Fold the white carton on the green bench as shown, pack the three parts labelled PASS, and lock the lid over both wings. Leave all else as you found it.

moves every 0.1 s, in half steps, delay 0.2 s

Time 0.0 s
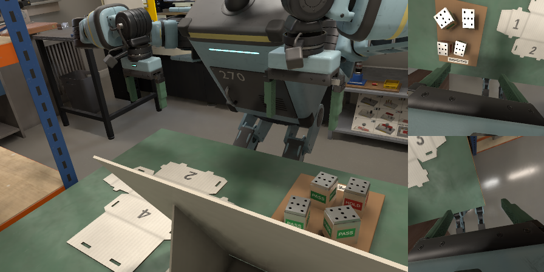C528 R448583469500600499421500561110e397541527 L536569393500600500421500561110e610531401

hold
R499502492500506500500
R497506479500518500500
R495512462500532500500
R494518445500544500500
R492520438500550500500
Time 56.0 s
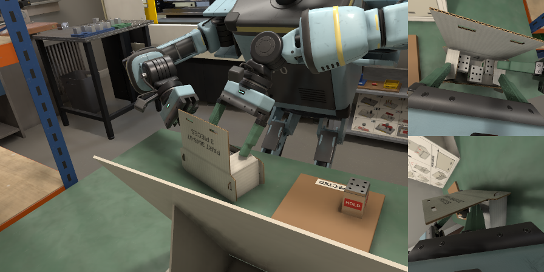C528 R484591418540563434451576543000e434572525 L499590412452582468440496580110e597530408

L496510505
hold
hold
R498500499
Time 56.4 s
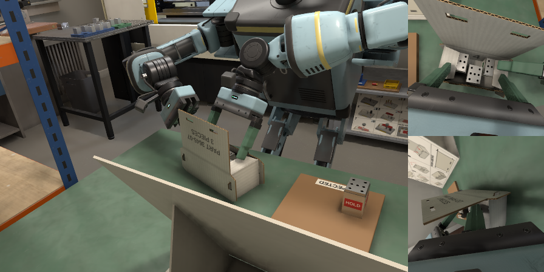C528 R484592418540564434451576543000e434572525 L498593413455582463437501578110e593530409

hold
R496494505e495490506
R490486515
R480474530502500501500
R467468542506502502500
R452464544513502500500
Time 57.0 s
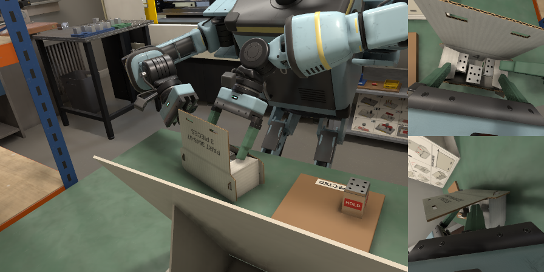C528 R482589422539564434450575543000e433570529 L498593413455582463437500578110e593530409

R439466532520502501500
R435462505523502501500
R442464472523502501500
R466468445520500501500
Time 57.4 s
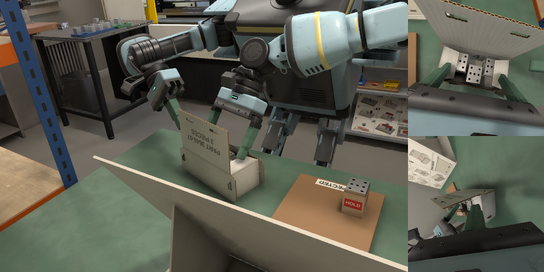C528 R471582429538571440451570552000e430564532 L498592413455582463437500578110e593530409

R501474430517500501500e537458410
R534482426511500499500
R557486430
R563494457
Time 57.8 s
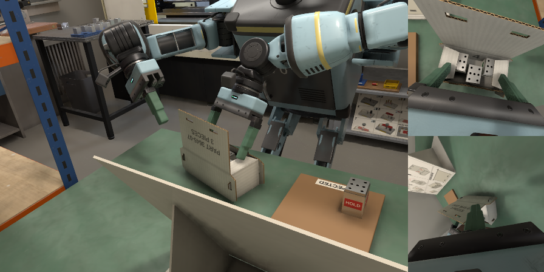C528 R467575417538578451451562561000e437556514 L498593413455582464437500578110e593530409

R558498500
R548506530
R541512538e486504520
R540518534e489504517
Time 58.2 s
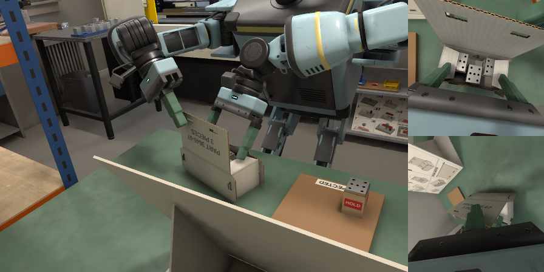C528 R481574412538579452451562562000e440556510 L498593413455582464437500578110e593530409

R536524528
R529524522 L505498504
R518520513 L512488510
R512516508 L529478522
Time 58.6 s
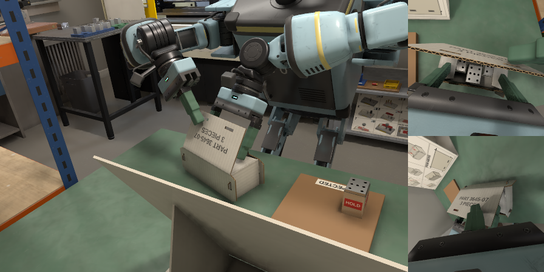C528 R488578418538579451451562562000e438557513 L498592413455582464437500578110e593530409

R510516506 L542474533
R512518508 L552472541e534472503
R512522508 L556474542e536472504
R512526508 L554478538e536474504
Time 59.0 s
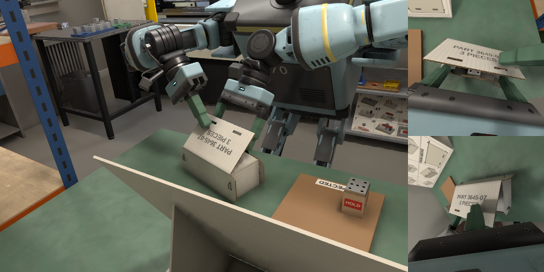C528 R490581420538579451451562562000e438559514 L505588419455582464437500578110e599525409

R512532508 L547484532e529482503
R510536506 L532490522
R507534504 L513496509
R503530503
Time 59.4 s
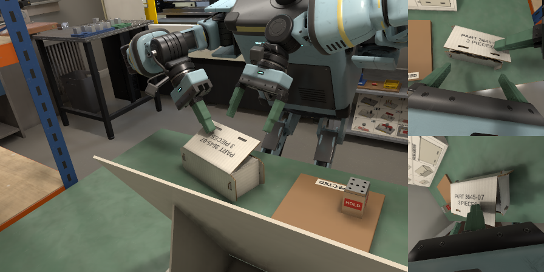C528 R492587421538579451451562562000e437562515 L516583426455582464438500578110e606521409

R502522501
R502516501
hold
hold
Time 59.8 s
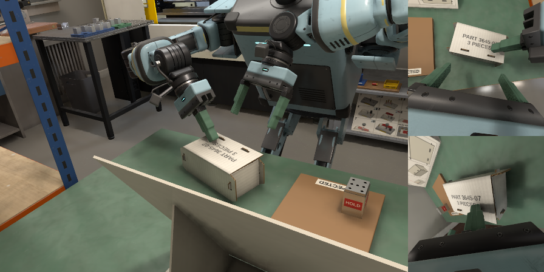C528 R493591422538578451451562561000e437564516 L517583427455582464437500578110e606521409

R496490505 L505492491
R491466511503500500540 L511482483
R483436520502500501540 L521472476
R477418527500500500540e486454520 L526464470e547504498
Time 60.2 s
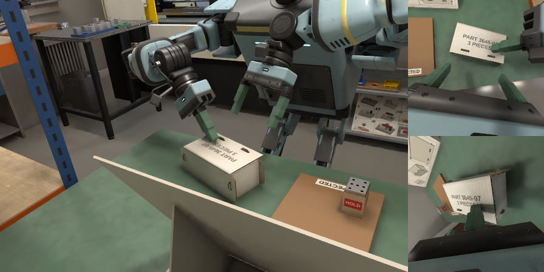C528 R492590423538579451451562562000e437563517 L517582426455582464437500578110e608521409

R473418532500500500540 L524464468e545516494
R474428530500500500540 L522468471e537512497
R481452523500500500540 L517478477e526504501
R488470514500500500540 L509486487
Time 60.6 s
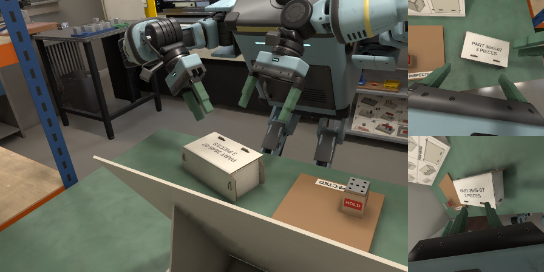C528 R488573429538579451451562562053e433554522 L522575420455582464438500578110e618522408

R494486508503500500535 L505494494
L501498498
R500500500500500500500
hold
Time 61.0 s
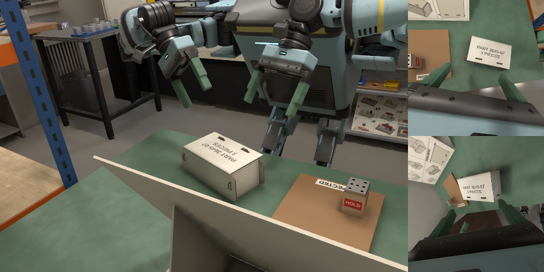C528 R485567432538579452451561562110e433552523 L524572417455582464438500578110e620522408

hold
hold
hold
hold
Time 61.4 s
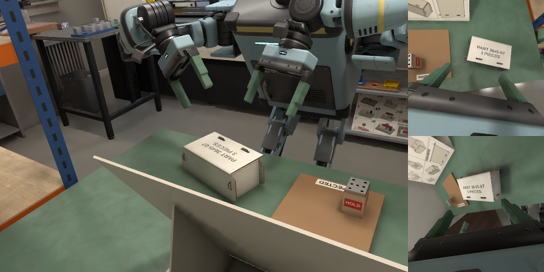C528 R485567432538579452451561562110e433553523 L524572417455582464438500578110e620522408

hold
hold
hold
hold
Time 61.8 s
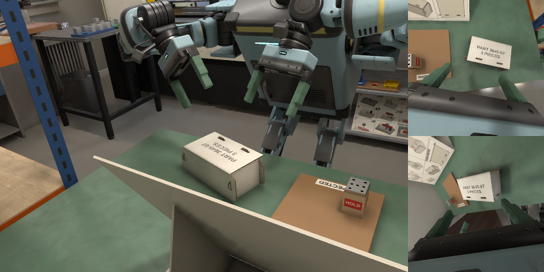C528 R485567432538579452451561562110e433553523 L524572417455582464438500578110e620522408

done
